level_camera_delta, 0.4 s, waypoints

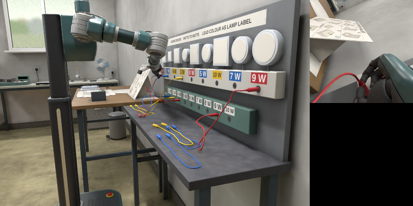R 23 99 1603, 39 73 56, -26 -49 83, 1, tips 18 35 106, 19 57 108, 6 45 63, -10 43 56, -22 42 51. Base. Camera 1085, 0 18 98, 100 3 0

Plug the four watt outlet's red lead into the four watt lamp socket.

R509497499500501500499t503522488i505478483m500500500r500500500l501499501 B500500500
